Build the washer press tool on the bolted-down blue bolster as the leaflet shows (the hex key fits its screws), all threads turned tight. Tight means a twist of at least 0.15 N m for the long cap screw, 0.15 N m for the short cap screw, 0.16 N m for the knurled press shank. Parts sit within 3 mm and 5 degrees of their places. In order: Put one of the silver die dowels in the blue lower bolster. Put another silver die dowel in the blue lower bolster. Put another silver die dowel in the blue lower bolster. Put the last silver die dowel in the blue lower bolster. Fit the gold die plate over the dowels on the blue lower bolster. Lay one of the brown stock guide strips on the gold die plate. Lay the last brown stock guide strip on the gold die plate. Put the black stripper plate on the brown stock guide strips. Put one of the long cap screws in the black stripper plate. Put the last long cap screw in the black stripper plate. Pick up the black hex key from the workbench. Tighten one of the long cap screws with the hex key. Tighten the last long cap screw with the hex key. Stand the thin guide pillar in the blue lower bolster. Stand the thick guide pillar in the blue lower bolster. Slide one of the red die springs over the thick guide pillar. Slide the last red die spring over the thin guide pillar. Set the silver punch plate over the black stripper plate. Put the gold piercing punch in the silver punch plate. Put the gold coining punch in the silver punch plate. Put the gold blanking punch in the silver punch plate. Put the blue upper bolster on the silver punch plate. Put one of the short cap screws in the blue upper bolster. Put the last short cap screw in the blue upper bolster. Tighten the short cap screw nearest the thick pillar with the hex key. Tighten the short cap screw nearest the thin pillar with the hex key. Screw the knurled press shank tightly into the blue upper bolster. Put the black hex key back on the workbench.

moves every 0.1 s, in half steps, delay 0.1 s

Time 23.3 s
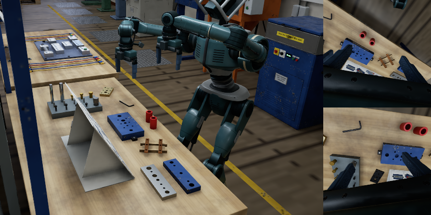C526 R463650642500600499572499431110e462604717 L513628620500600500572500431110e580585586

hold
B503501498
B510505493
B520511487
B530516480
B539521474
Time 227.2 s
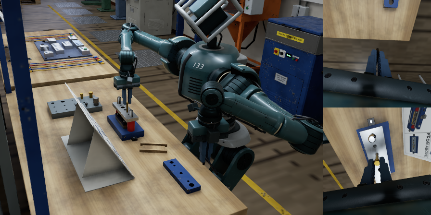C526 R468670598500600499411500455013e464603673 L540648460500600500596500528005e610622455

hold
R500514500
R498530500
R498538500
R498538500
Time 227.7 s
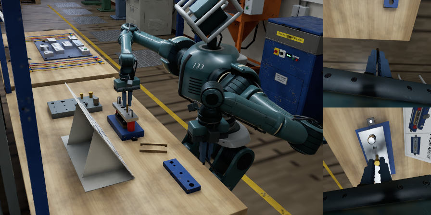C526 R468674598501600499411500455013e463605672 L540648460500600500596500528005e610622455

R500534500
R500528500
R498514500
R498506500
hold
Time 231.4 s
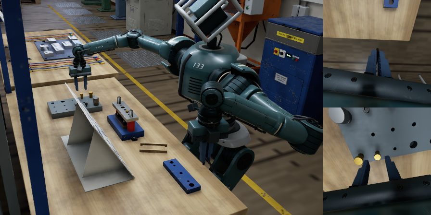C526 R398685671499600500410500456036e471614682 L540648460500600500596500528005e610622455

R498516498
R496532497
R498538498
R498530498
R500518500
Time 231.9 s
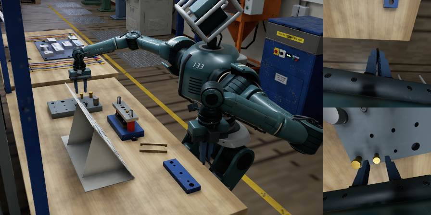C526 R398691671500600501410500456036e470616681 L540648460500600500596500528005e610622455

hold
hold
R500500500500500500464
hold
hold
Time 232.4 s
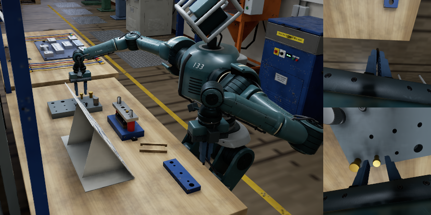C526 R398692671499600501410500456029e469616681 L540648460500600500596500528005e610621455

hold
hold
hold
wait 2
R500478500
R500454498e507482505
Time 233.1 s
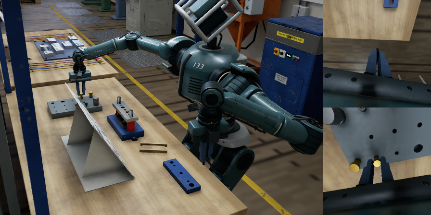C526 R398692671500600501410500456017e470616681 L540648460500600500596500528005e610622455

R508432487
R518424470
R535432438
R549448408
R561460391
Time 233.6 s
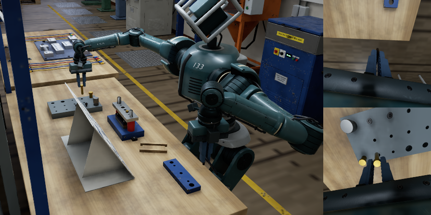C526 R402675661499600500410499456017e475612685 L540648460500600500596500528005e610622455

R568468388500498498500
R575474393
R581474394e502488500
R588474401e497488496
R593472408e495486493
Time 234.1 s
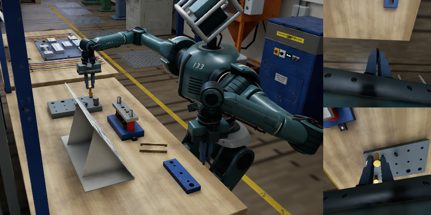C526 R422667633499600501410499456017e476610686 L540648460500600500596500528005e610621455

R600474415
R606474419498498498500
R611474426
R614478433
R607496442
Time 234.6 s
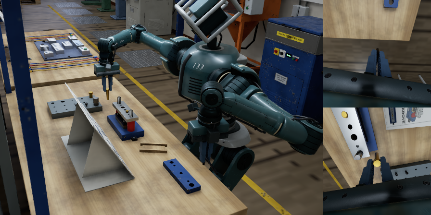C526 R449660612499600500411499455017e473606683 L540648460500600500596500528005e610622455

R591516452e478478471
R561534468
R530540484
R511530495
R502512498
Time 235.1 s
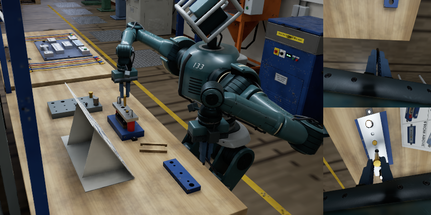C526 R466665604500600500411500455017e469604679 L540648460500600500596500528005e610622455

hold
hold
R498504500500498502500
R498510500497498504500
R500516502
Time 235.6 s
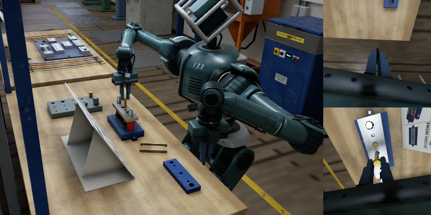C526 R465667603500600499411499454017e469605679 L540648460500600500596500528005e610622455

R500520502
R500514500
hold
hold
R500514500
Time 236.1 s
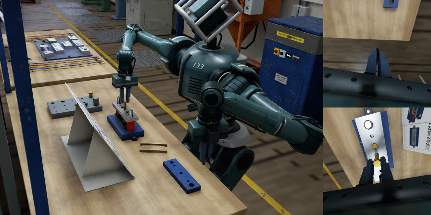C526 R465670604499600499411498454017e469606679 L540648460500600500596500528005e610622455

R500528500
R500538500
R500538500
R500534500
R500526500
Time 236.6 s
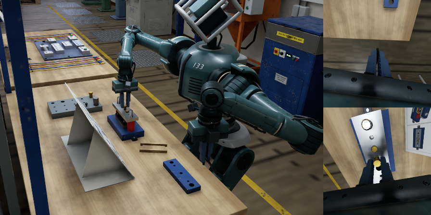C526 R465678604499600498411498454017e468609678 L540648460500600500596500528005e610622455

R500514500
R500506500
hold
hold
R500506500500500500514
hold
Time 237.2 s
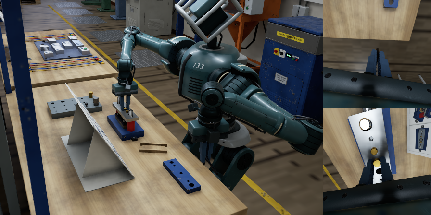C526 R465680604499600499411499454020e468609678 L540648460500600500596500528005e610622455

hold
hold
R504494503500500500500
R504472503
R490444513500500500513
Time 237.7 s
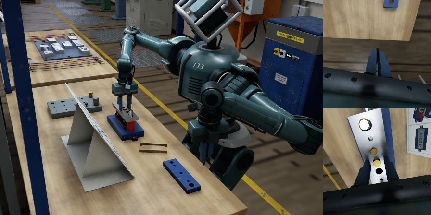C526 R465678604499600499411499454031e468609679 L540648460500600500596500528005e610622455

R473428535
R453440562500502500500
R436466588
R424494603
R421512604502500498500
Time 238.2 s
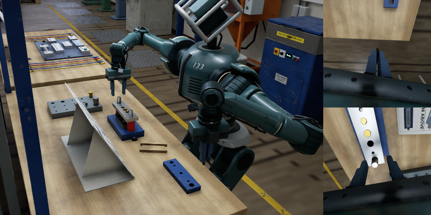C526 R452666621499600498411498455044e482613691 L540648460500600500596500528005e610622455

R421522606
R421526604
R419530604502502500500
R419530604
R419530606
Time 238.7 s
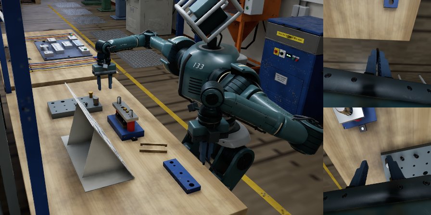C526 R431672648500600499410500456044e490618696 L540648460500600500596500528005e610622455

R419530604
R420532602
R424534597
R439536579502502502500
R461538547e474490484 Le500500498
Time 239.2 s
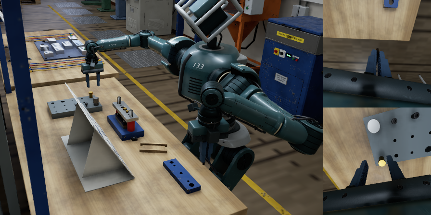C526 R412681674500600500410500456044e485617693 L540648460500600500596500528005e610622455

R481530522
R491516507
R498506502502500500500
hold
hold
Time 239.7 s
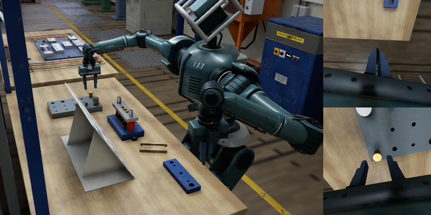C526 R409685677500600501410500456044e482616692 L540648460500600500596500528005e610622455

R498516500
R498532500
R500538500
R500530500
R500518500
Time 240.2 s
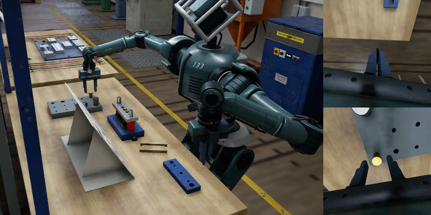C526 R409691677499600501410500456044e481616691 L540648460500600500596500528005e610622455

hold
hold
R500500500500500500460
R500500500500500500460
R500500500500500500460
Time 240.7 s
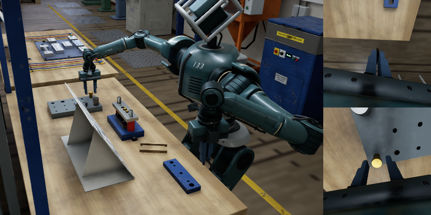C526 R409692677499600501410500456031e481616690 L540648460500600500596500528005e610622455

hold
hold
hold
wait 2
R500478500
R500456498
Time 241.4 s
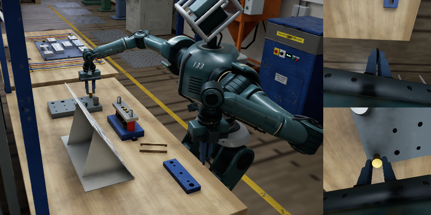C526 R409691677500600501410500456023e481616691 L540648460500600500596500528005e610622455

R504432488
R510422473
R522426438
R532436410
R539448392500498498500
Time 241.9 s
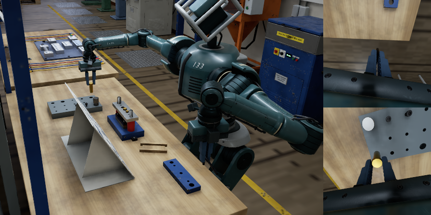C526 R413673665499600501410499456023e484615693 L540648460500600500596500528005e610622455

R546456387
R553460388
R559460391
R568460396e485482488 Le500500498
R578462402e485480488
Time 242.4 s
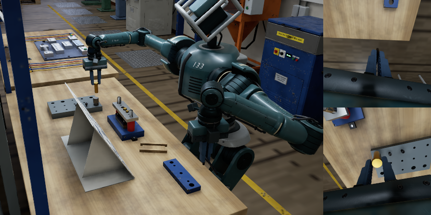C526 R428662636500600501410500456023e480612690 L540648460500600500596500528005e610622455

R589460411498498498500e487480488
R598464420
R601472427
R602488433
R586520445
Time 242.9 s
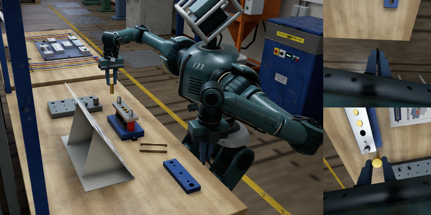C526 R453654616500600500411500455023e477608687 L540648460500600500596500528005e610622454

R564552460
R535562477
R513552490
R504528497
R502510500
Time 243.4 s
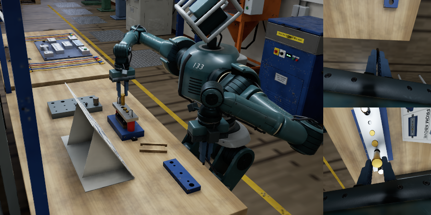C526 R462666610501600500411501455023e474609685 L540648460500600500596500528005e610622455

R500500500
hold
hold
R498502500500498502500
R498508500499498504500
R500516502
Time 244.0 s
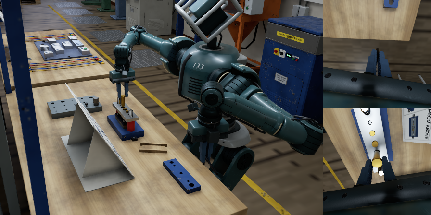C526 R462667610500600500411500454023e474609685 L540648460500600500596500528005e610622455

R500520502
R500514500e500496500
hold
hold
hold
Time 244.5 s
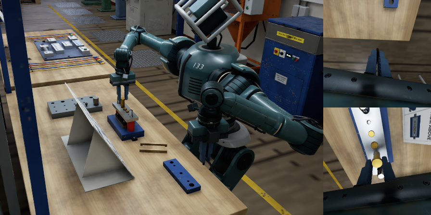C526 R462670610499600499411499454023e474609685 L540648460500600500596500528005e610622455

R500514500
R500528500
R500538500
R498538500
R498532500
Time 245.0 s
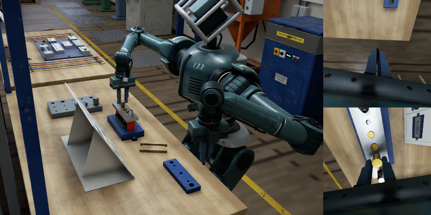C526 R462676610500600499411499454023e473611684 L540648460500600500596500528005e610622455

R498526500
R498516500
hold
hold
R498506500500500500514
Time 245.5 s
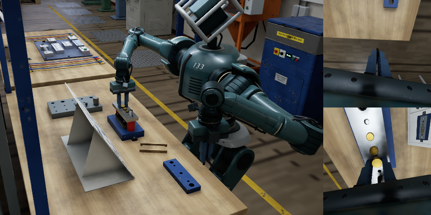C526 R462680610500600500411500454023e473611684 L540648460500600500596500528005e610622455

hold
hold
R504506503500500500500
R506494503
R506474503
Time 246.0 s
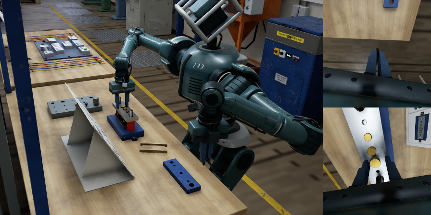C526 R462680610500600499411500454037e473611684 L540648460500600500596500528005e610622455

R507446493500500500540
R515422478500500500540
R530424454500500500540e471454464
R550444426500500500540e449440433
R563474410502500500540e434438402
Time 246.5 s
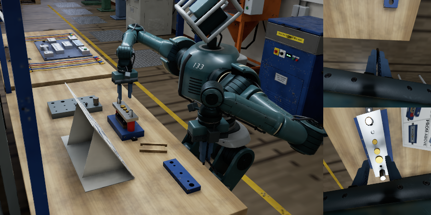C526 R468663601499600499411499454037e468603677 L540648460500600500596500528005e610622455

R568498400500500500540
R570514398500500500538
R568524398
R566532398e462482348
R568536398e479490342
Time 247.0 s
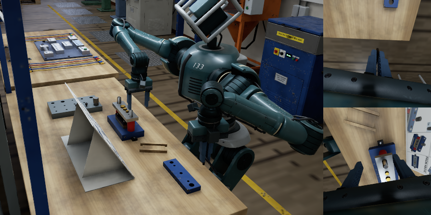C526 R486667575499600500411499454078e453593640 L540648460500600500596500528005e610622455

R568538400
R568540400
R566540400
R566540400
R568540400
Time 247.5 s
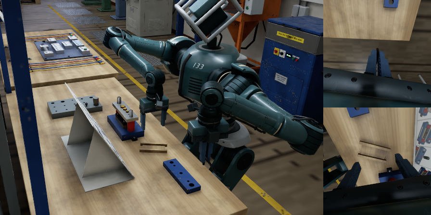C526 R504677549500600501411500454080e455597601 L540648460500600500596500528005e610622455

R568540400e550530382
R566540400
R566540400
R563542404
R561544407
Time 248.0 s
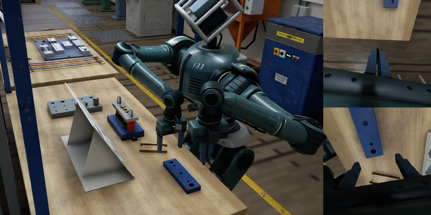C526 R522687524500600501411500454080e471606573 L540648460500600500596500528005e610622455

R546542428
R526542457e530558470
R511532481e507560491 Le500498500
R503518494e498538502
hold
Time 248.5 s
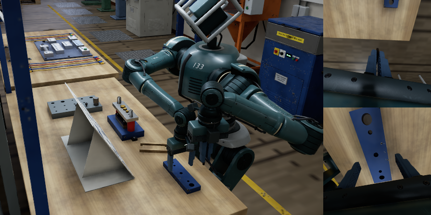C526 R529695514500600500411500454080e478618566 L540648460500600500596500528005e610621455

hold
hold
R503512494e502526500
R505524491e504548501
R507532495e506550501
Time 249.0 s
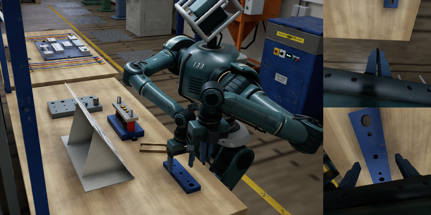C526 R529698513500600500411500454080e479623566 L540648460500600500596500528005e610621455

R502532498e504538503
R500530500e504528503
R500528500e504524503
R500516500
hold
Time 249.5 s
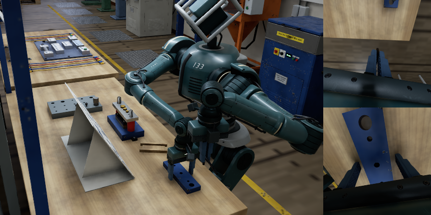C526 R530705512500600500411500454080e480631566 L540648460500600500596500528005e610621455

hold
R500500500500500498460
R500500500500500500460
R500500500500500500460
R502500500500500500460
R500500500500502500460
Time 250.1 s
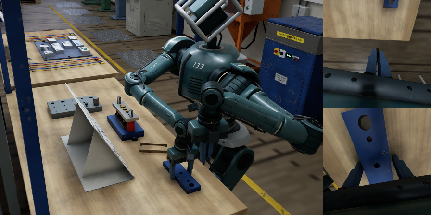C526 R530705513500600500411500454058e480631566 L540648460500600500596500528005e610621455

R500500498500502500490
R500500498500500500490
R500500498500500500490
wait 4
R498478500500502500500
R496454503500506500500
R486422514498518500500
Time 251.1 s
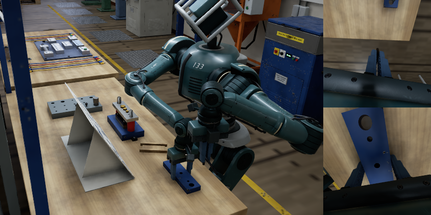C526 R529704513500600500410501455058e479629567 L540648459500600500596500528005e610621455

R471398532498534500500
R453406550500552500500
R443424561500564500500
R438444568500570502500
R436450570500572502500
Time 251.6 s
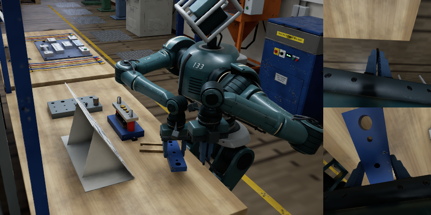C526 R519684524501600499400501496058e464619580 L540648459500600500596500528005e610621455

R436458570500574500500
R436464570500574500500
R436468570500574500500
R436468570500574500500
R434468570500574500500
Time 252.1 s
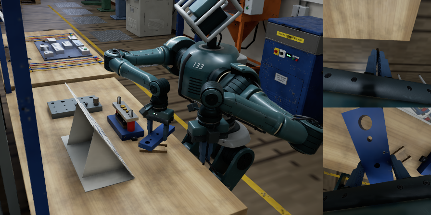C526 R502676542501600499420501560058e452615603 L540648459500600500596500528005e610621455

R434468570500574500500
R436468570500572500500
R438468570500572500500
R436468570500574500500
R436468570502574500500
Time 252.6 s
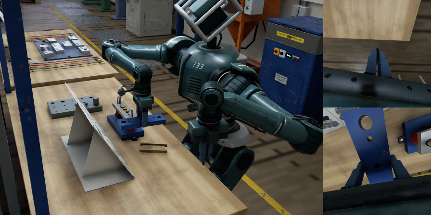C526 R485671561501600499475501597058e448612630 L540648460500600500596500528005e610621455

R436468570502574500500
R436468570500572500500
R436468570500572502500
R438470570500572502500
R438472568500572500500
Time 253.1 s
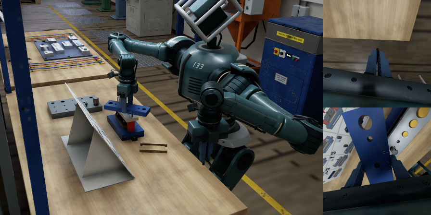C526 R468665579501600500542500591058e454611656 L540648460500600500596500528005e610621455

R439476566500572500500e536494576
R441490565502570500500e534500563
R448506558502562500500e531506555
R464520540500540500500e522508533
R483526518500518500500
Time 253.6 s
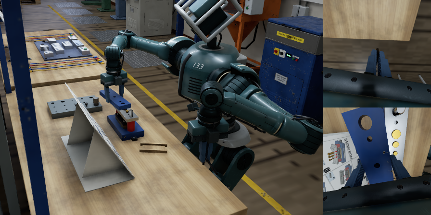C526 R452665596501600500587500550058e462612671 L540648460500600500596500528005e610622455

R497514504500506500500
hold
hold
hold
hold
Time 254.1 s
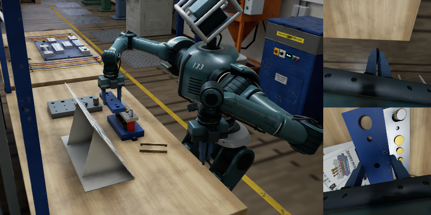C526 R451669597501600500589499545058e462613672 L540648460500600500596500528005e610622455

hold
R502490498
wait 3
R517490506
R536490515
R551490525
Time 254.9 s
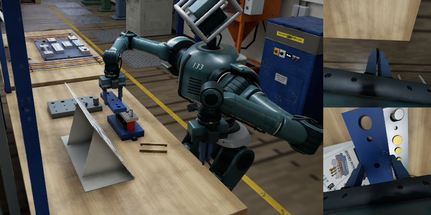C526 R454669598501600500589499546058e463613674 L540648460500600500596500528005e610622455

R555490528
R549490525
R538490517
R521498509
R508506503
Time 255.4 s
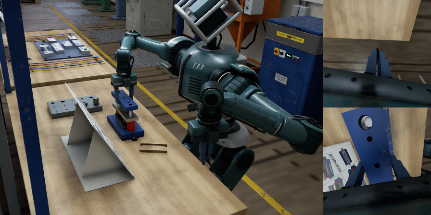C526 R465669604501600499589500546058e468614680 L540648460500600500596500528005e610622455

R502508500
R500506500
R502500498
R502494498
hold
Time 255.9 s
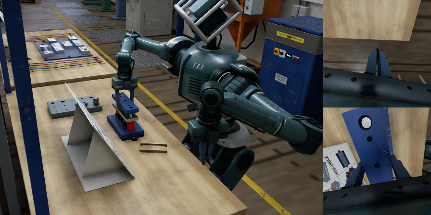C526 R465673604501600500589499545058e468615679 L540648460500600500596500528005e610622455

hold
R502506498
R502522498
R502526498
R502518498
R502506498
